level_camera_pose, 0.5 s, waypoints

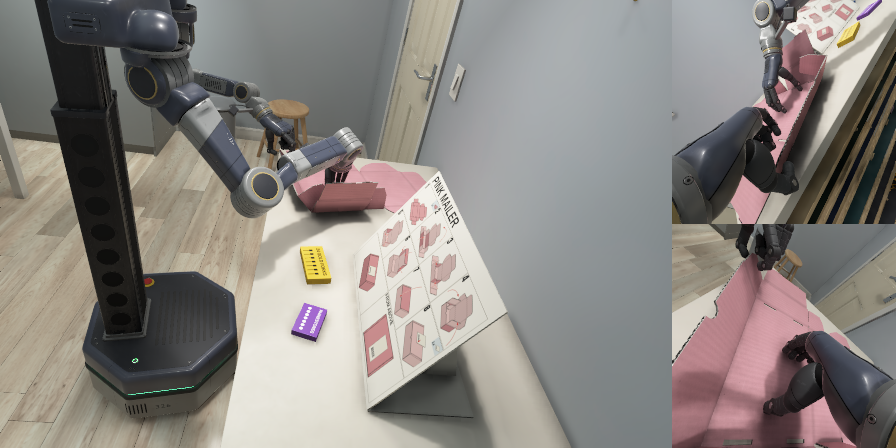R 74 644 1114, 1 100 1, -4 0 100, 80, tips 15 -2 125, 21 95 125, 5 91 124, -12 94 122, -27 94 108. L -84 618 1252, 29 94 -18, -79 34 51, 28, tips 16 -17 107, 16 -77 108, 6 -44 74, -10 -40 66, -22 -39 60. Base. Camera 660, 8 56 82, 99 -15 0
R519661528501600501496500600080t500500500i500500500m500500500r500500500l500500500 L479655563529594482421534551028t500500500i500500500m500500500r500500500l500500500 B500500500

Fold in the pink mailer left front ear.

R518664528500600497496503600047t501526500i499488501m500496501r500501500l500502500 L492652564527594479426534558028t500499500i500500499
